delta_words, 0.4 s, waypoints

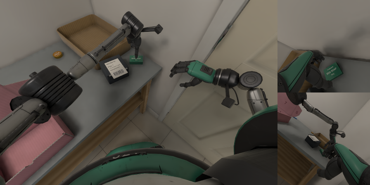R 179 391 296, -41 87 27, -72 -50 48, 49, tips 15 15 124, 21 79 125, 4 79 126, -13 79 121, -28 81 110. L -2 421 520, 0 100 0, 0 0 -100, 77, tips 15 -1 124, 21 -93 126, 4 -93 125, -13 -93 122, -27 -94 108. Base. Camera 1287, 2 86 51, 100 -2 0

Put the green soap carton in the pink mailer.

R right 0 open 1t500500500i500500500m500500500r500500500l500500500 L down 71 away 1 ccw 1t500500500i500500500m500500500r500500500l500499500 B500500500
